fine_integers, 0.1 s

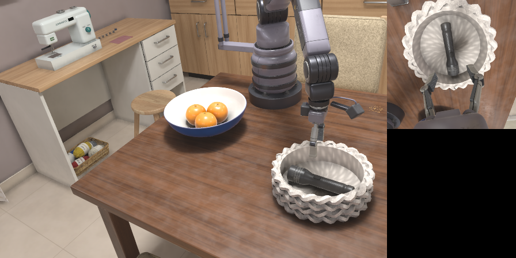R 445 319 149, 0 -1 -100, 99 12 0, 61. Camera 1157 557 678, -64 -56 -52, -58 80 -15
44457,31867,14925,20812,23450,-162,6096

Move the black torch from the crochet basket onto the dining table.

44428,32813,12325,21928,22441,-33,6097
